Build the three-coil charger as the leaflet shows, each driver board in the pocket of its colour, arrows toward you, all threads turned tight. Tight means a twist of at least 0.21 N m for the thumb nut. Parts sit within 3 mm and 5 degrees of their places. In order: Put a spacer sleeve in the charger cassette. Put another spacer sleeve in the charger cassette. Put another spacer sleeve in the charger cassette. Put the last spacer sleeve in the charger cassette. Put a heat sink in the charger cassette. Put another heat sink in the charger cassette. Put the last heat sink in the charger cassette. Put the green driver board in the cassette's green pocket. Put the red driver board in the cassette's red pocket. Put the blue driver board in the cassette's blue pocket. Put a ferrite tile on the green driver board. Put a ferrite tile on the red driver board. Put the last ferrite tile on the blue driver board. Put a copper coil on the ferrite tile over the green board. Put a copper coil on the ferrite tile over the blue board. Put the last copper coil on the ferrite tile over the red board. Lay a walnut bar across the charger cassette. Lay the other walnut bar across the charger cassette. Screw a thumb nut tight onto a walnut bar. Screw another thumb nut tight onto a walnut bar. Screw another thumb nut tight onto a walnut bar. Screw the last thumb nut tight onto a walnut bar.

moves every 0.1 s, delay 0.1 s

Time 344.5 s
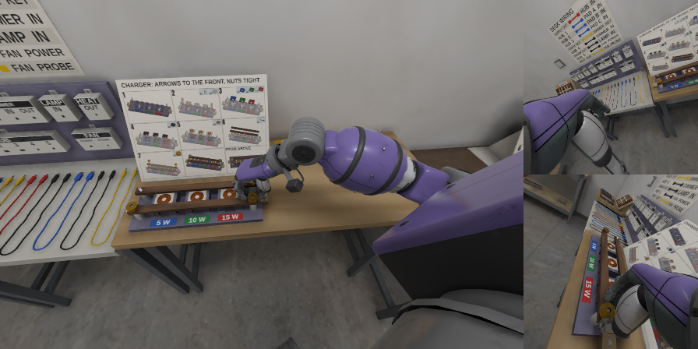C549 R495608327499600500404500527023t515528624i524566625m506566625r490541566e589573301 L404532217500600500553500415096t515512623i521394624m504394625r487393622e417530138 E468549

Rt500499500i500495500m500499500
R500501500t501506499i500498500m500497499
Rt502518494i499493497m500492496r500500498
Rt503528490i498489496m499487495r500500497
Rt502521493i498491497m499490496
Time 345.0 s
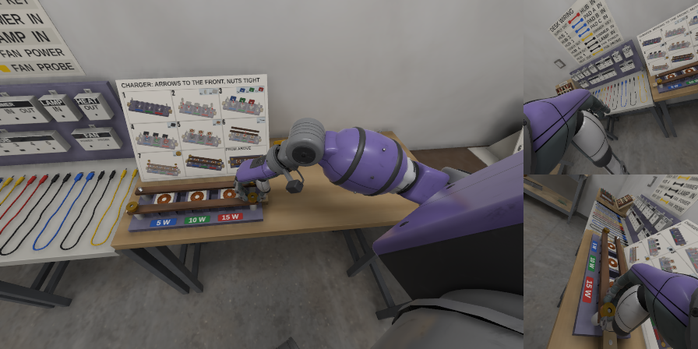C549 R495608327500600500404500527019t515530624i524564625m506564625r490541564e589573301 L404532218500600500553500415096t515512623i521394624m504394625r487393622e417530138 E468549

R499500500500501500500r500500497
R499500500500508500500r500500497
R500500500500516500500t503520493
R500500500500519500500t504523492i499489497m500489496r500501497
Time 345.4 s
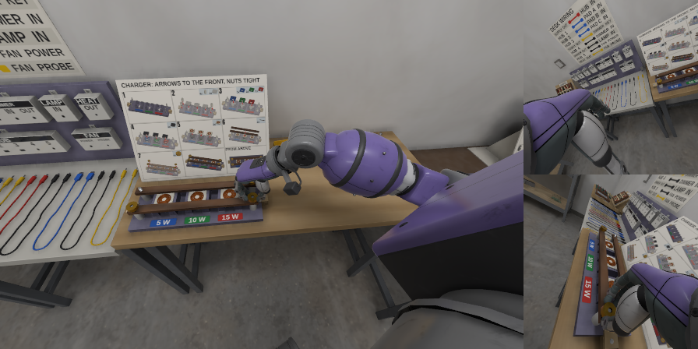C549 R495608326499600500408500538019t513530624i524564625m506564625r490541560e589575300 L404532218500600500553500415096t515512623i521394624m504394625r487393622e417530138 E468549

R499500500501519500500t506524491m500488495
R499500500501520500500t507527490i498487496m500487495r500501497
R500500500500520500500t508529488i497487495m500486494
R499500500500519500500r500501498
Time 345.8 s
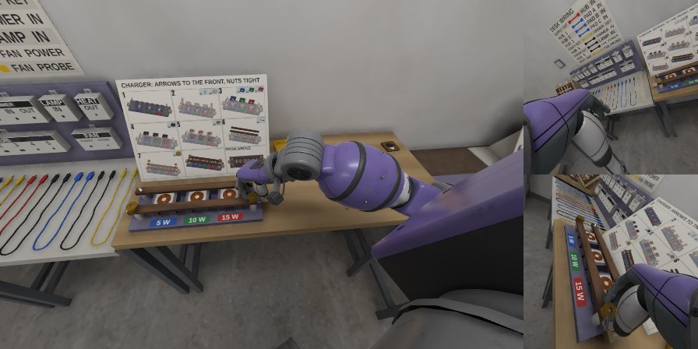C549 R495608327499600500423499564018t512530624i524563625m507564625r490542557e585580297 L404532218500600500553500415096t515512623i521394624m504394625r487393622e417530138 E468549

R499500500500519500500m499486494
R499500500500520500500
R500500500500520500500t511529489
R500500501500520500500
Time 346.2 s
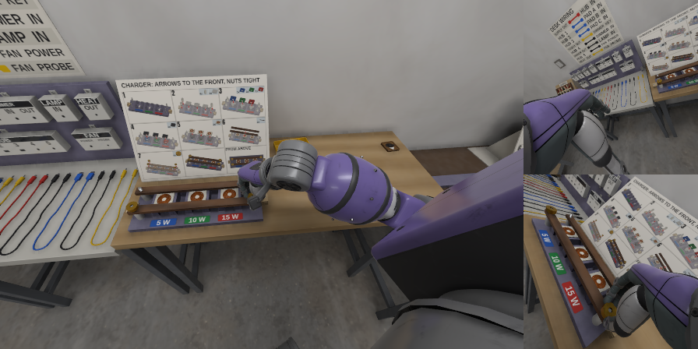C549 R495608326499600500445499583018t510531623i524563625m507564625r490543556e579587294 L404532218500600500553500415096t515512623i521394624m504394625r487393622e417530138 E468549

R500500501500519499500
R500500501500519499500
R500500500500519500500t513529488
R500500500500515500500
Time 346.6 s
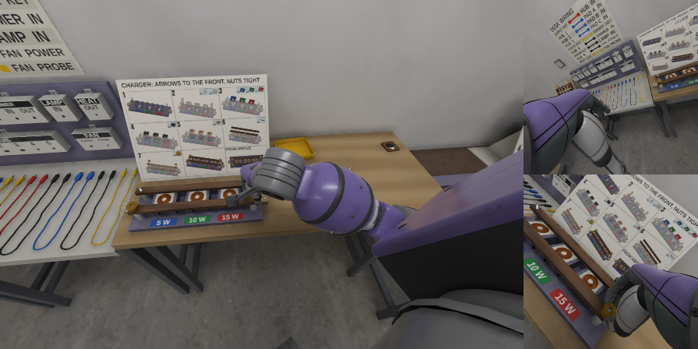C549 R495608327499600500470499595018t510531623i524562624m507564625r490543556e570592292 L404532218500600500553500415096t515512623i521394624m504394625r487393622e417530138 E468549

R500500500500510500500
R500500500500507500500
R499500500500507500500t515529488m499485493
R500500500500507499500
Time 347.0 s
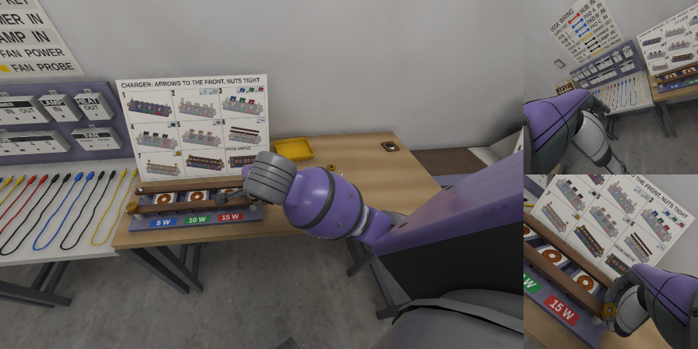C549 R495608327499600501482499598018t509531623i524562624m507564625r490543556e566594291 L404532218500600500553500415096t515512623i521394624m504394625r487393622e417530138 E468549

R500500500500507500500t517529488
hold
hold
Rt514523492i498491497m498488495
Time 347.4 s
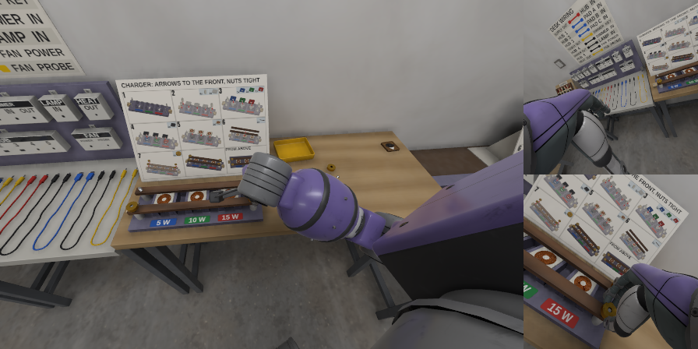C549 R495608327499600501487499599018t510531623i524562624m507564625r490543556e565595291 L404532218500600500553500415096t515512623i521394624m504394625r487393622e417530138 E468549

R499499500t505508498i499497499m499496498
Rt500499500i500501500m501500500
Rt500499500i500501500m501501500
Rt501498500i500502500m500502500
Rt502498500i500502500m500502500
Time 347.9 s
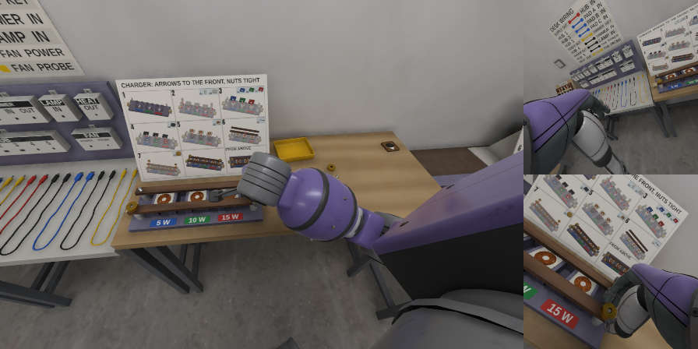C549 R495608327499600501488499599023t508528624i524564625m507566625r490543556e564595291 L404532218500600500553500415096t515512623i521394624m504394625r487393622e417530138 E468549

Rt503494500i500506500m500505500r500499502
Rt504494501r500499505
Rt504497501m499502500r500499505
R501497501t503497501i500503501m499502500r500499506
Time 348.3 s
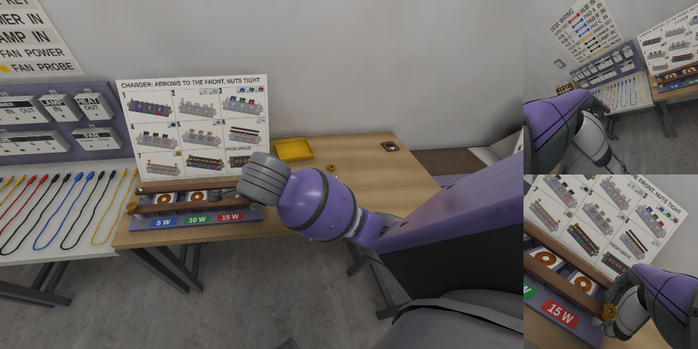C549 R495608327499600501488499599034t512522624i524570625m507571625r490542560e564595291 L404532218500600500553500415096t515512623i521394624m504394625r487393622e417530138 E468549

R504490502t502499500r500499505
R511485507500499500500m500502500r500499504
R526491516500496499500
R538500524500494499500
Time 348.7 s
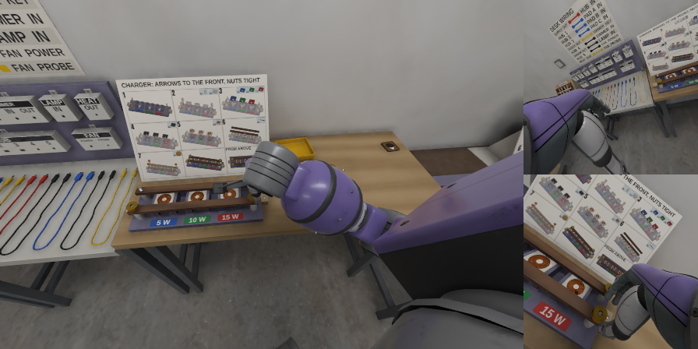C549 R501604330500600501486499599037t514521624i524572626m506573625r490540565e569592293 L404532218500600500553500415096t515512623i521394624m504394625r487393622e417530138 E468549

R544506527500493500500e556476493
R544508527500492500500t501500500
R544509527500492500500
R543509527500493500500
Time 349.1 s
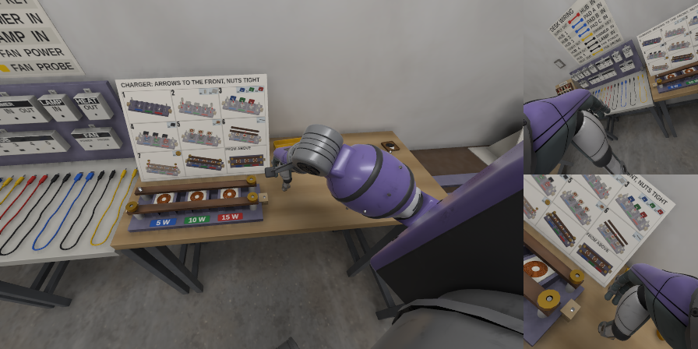C549 R520607342500600500474500597037t515521624i524572626m506573625r490540566e592581289 L404532217500600500553500415096t515512623i521394624m504394625r487393622e417530138 E468549

R543509527500494500500
R544509527500493500500
R543509527500493500500
R543509527501493500500
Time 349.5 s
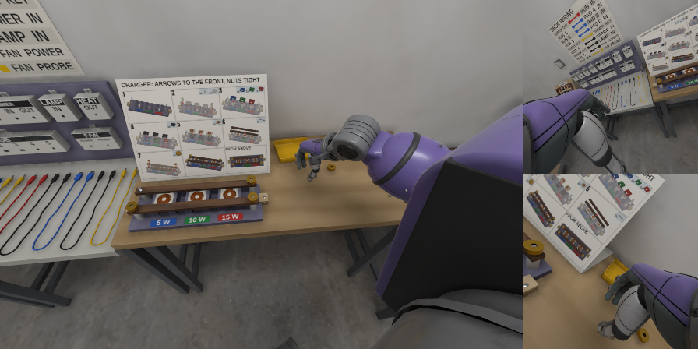C549 R539611354500600499464501593037t515521624i524572626m506573625r490540566e605570283 L404532217500600500553500415096t515512623i521394624m504394625r487393622e417530138 E468549

R544509527501493500500
R543509526500493499500
R536508522500495499500
R527506517500496500500
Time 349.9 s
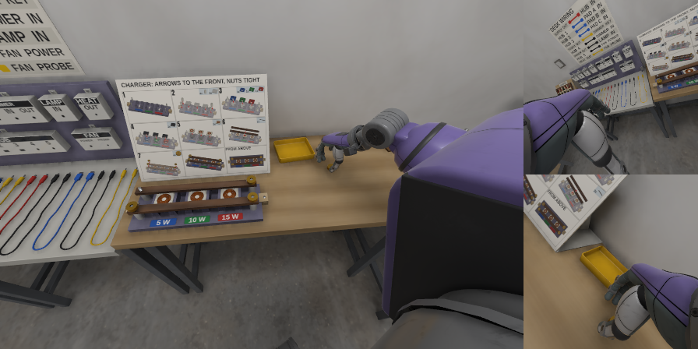C549 R557614365500600500455500589037t515521624i524572626m506573625r490540566e609564282 L404532217500600500553500415096t515512623i521394624m504394625r487393622e417530138 E468549

R514503509
hold
R500500500501500499500
hold
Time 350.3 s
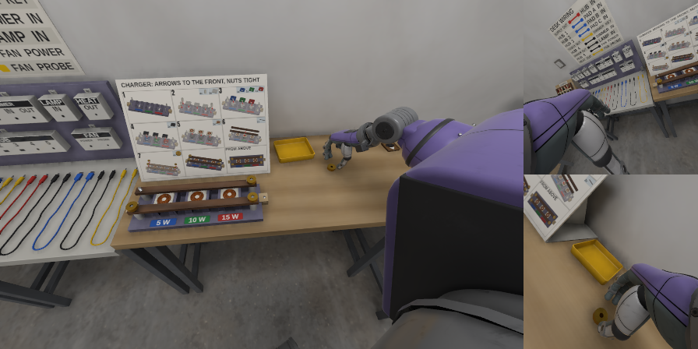C549 R561615368500600500453500588037t515521624i524572626m506573625r490540566e609563282 L404532217500600500553500415096t515512623i521394624m504394625r487393622e417530138 E468549

hold
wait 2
R499501499
hold
hold
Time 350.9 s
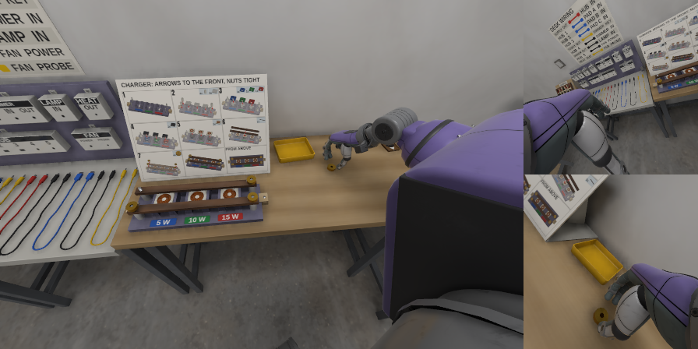C549 R560615368500600500453500588037t515521624i524572626m506573625r490540566e609563282 L404532217500600500553500415096t515512623i521394624m504394625r487393622e417530138 E468549

R500506500
R500512500499499500500
R500514501
R500512501t500503500i499496500m500497500
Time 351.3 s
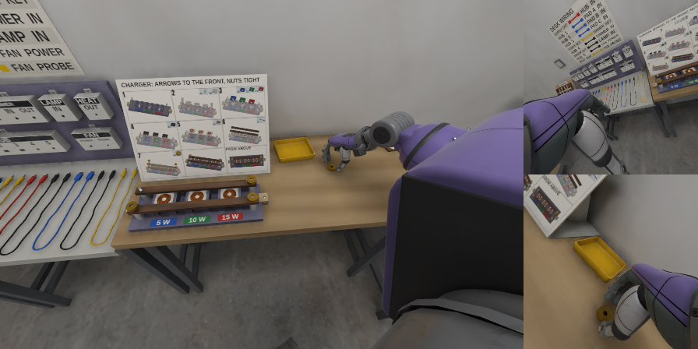C549 R560619368500600499452501588037t515521624i524572626m506573625r490540566e608564283 L404532217500600500553500415096t515512623i521394624m504394625r487393622e417530138 E468549

R500509500t500505500i499494500m500495500
R500505499i500494500m500495500
R500502500t500504500i500494500m500495500
R500501500t500504500i500494500m500495500
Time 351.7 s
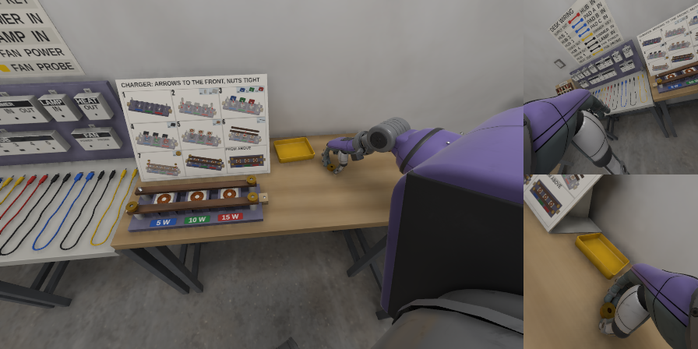C549 R560622368500600499452501588025t515526624i524565626m506567625r490540566e608565282 L404532217500600500553500415096t515512623i521394624m504394625r487393622e417530138 E468549

Rt500504500i500494500m500495500
Rt500499500i500499499m500495500
Rt500501500i500497499m500499500
Rt501509498i499494498m500497498
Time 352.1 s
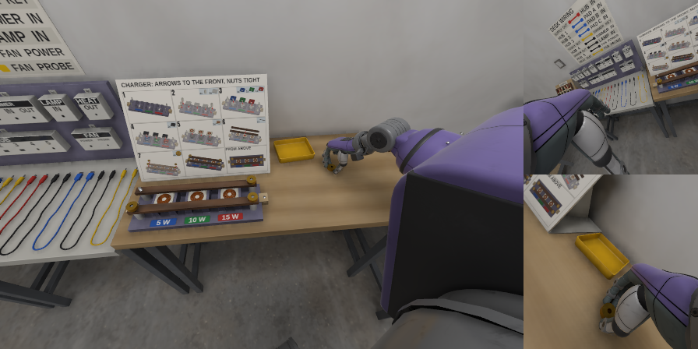C549 R560622368500600499452501588023t515525625i524563626m506563626r490540566e608565282 L404532217500600500553500415096t515512623i521394624m504394625r487393622e417530138 E468549

R500501500t501515496i499492498m500496497r500500497
Rt501515496
R500498500r500500497
R497488499500499500500t502513497m499495499r500500497
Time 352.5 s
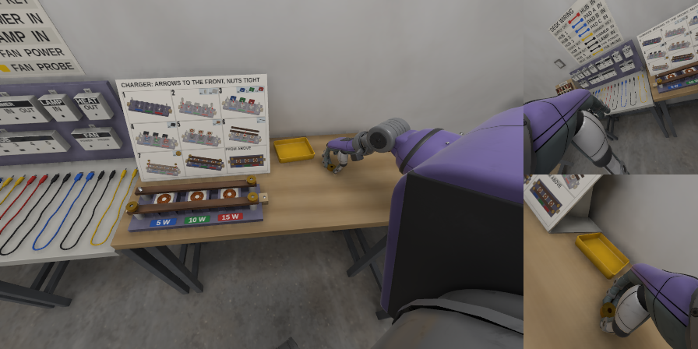C549 R560622368500600499452501588020t514528624i524562626m507563625r490540563e608565282 L404532217500600500553500415096t515512623i521394624m504394625r487393622e417530138 E468549

R491477498500497500500i498492498
R476475495500495500500r500500497
R460477491500493500500
R451484489500492500500r500501497
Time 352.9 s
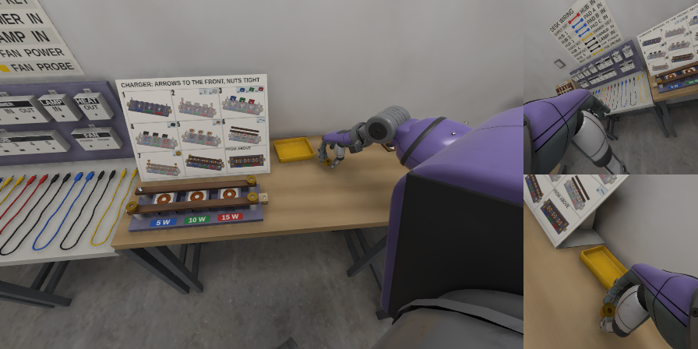C549 R550612365500600500446501584020t515528624i524563626m506563625r490540559e608562286 L404532217500600500553500415096t515512623i521394624m504394625r487393622e417530138 E468549

R449490489500492500500t502514496i499490497m500495498
R449493489500492501500t502516496m500494498r500501498e483508519
R448494488500492501500t502518495i498489497m500493497r500501499e477517518
R449496488500492501500t502515496i498490497m500495498r500501499
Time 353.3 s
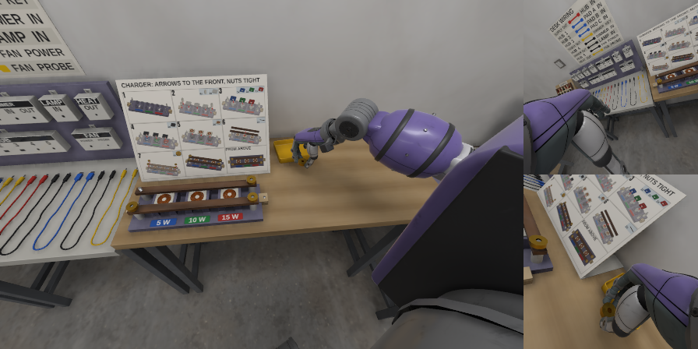C549 R527609360501600500436501577020t515528624i524562626m506562625r490542557e601565295 L404532218500600500553500415096t515512623i521394624m504394625r487393622e417530138 E468549

R448496488500492500500t502513496i498491497r500501499
R448495488500492500500t502512497m500496498
R448494488500492501500
R447495488500491501500t502513497i499492498
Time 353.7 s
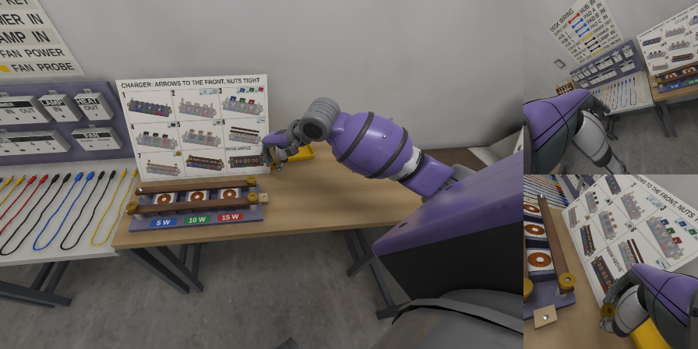C549 R504607355501600500427501568020t515527624i524562626m506562625r490543556e586574303 L404532218500600500553500415096t515512623i521394624m504394625r487393622e417530138 E468549

R448495489500491500500
R449495489500492500500
R449495488500492501500
R449495488500492501500
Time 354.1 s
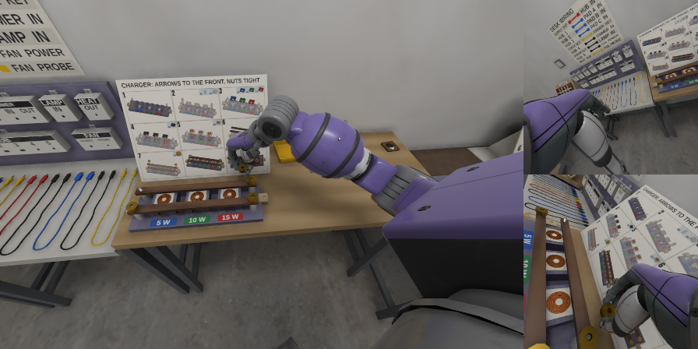C549 R481605349501600500419501558020t515528624i524563626m506562625r490543556e566580309 L404532218500600500553500415096t515512623i521394624m504394625r487393622e417530138 E468549

R450495488500492500500
R448495488500492500500t501514497i498491497
R449495489500492501500
R448495488501492501500
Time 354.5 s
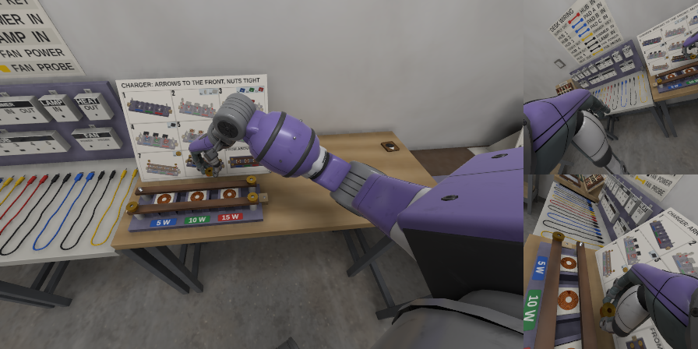C549 R458603344501600499412501548020t515528625i524562626m506562625r490543556e546580312 L404532218500600500553500415096t515512623i521394624m504394625r487393622e417530138 E468549

R449495488501492500500t502516495i499490497m500495498
R448495488500492500500t503517495m500494498
R448495488500492501500t503518494i498489496
R448496488500492501500
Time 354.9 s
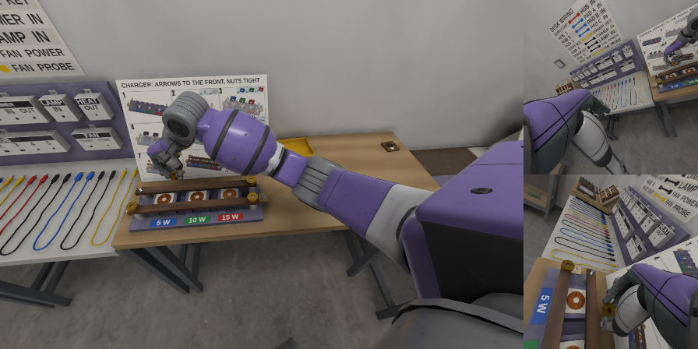C549 R435601339501600500407501536019t515528624i524562626m506563625r490543556e526576312 L404532218500600500553500415096t515512623i521394624m504394625r487393622e417530138 E468549

R450499488500492500500
R460506491500494500500
R471512494501496501500
R487510497
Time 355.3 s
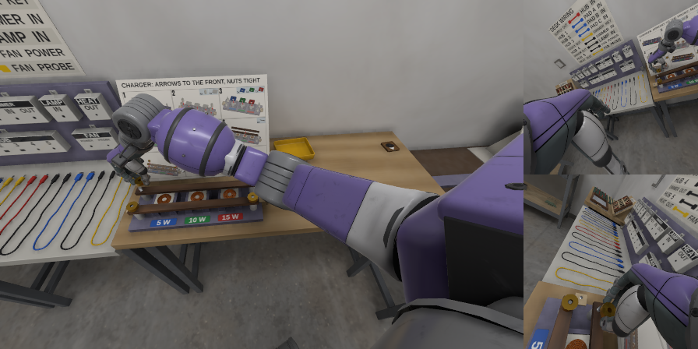C549 R417603334501600500404501527019t515528624i524563626m506563625r490543556e510571309 L404532218500600500553500415096t515512623i521394624m504394625r487393622e417530138 E468549

hold
Rt502515496i498490497m500495498
Rt502512497i499491497m500496498
hold
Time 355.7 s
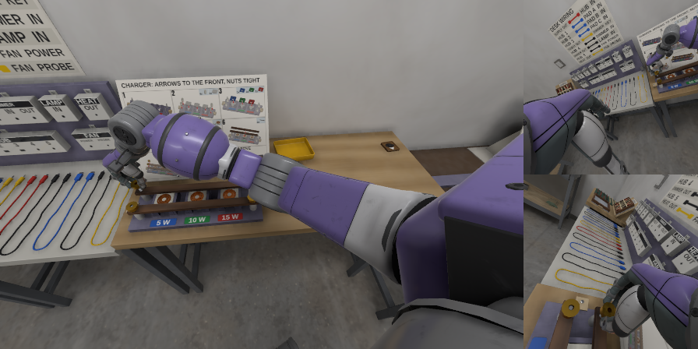C549 R416604334501600501404500527020t515528624i524563626m506563625r490543556e509572308 L404532218500600500553500415096t515512623i521394624m504394625r487393622e417530138 E468549

hold
Rm500496499
R500499501
hold
